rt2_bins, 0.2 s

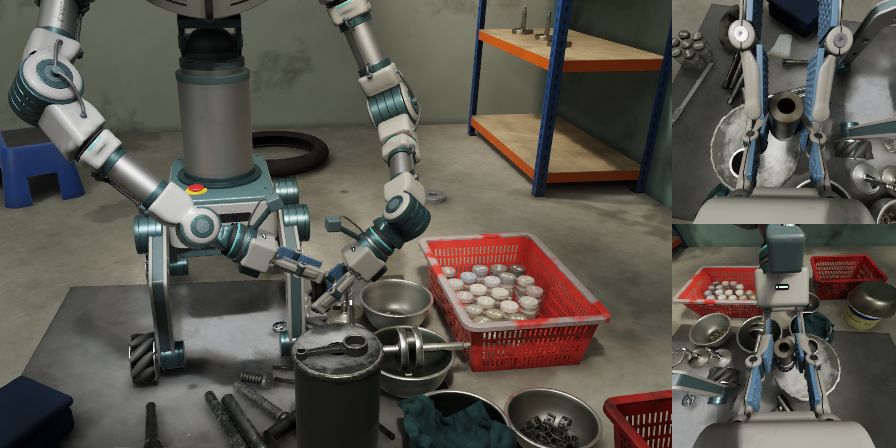R 461 154 373, 1 89 -45, 100 0 1, 28. L 461 164 313, 0 -73 -69, -100 -1 0, 35. Camera 1444 1 906, -90 18 -41, 19 98 0

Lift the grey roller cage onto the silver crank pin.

0 128 127 127 126 129 128 254 128 128 128 128 128 128 189
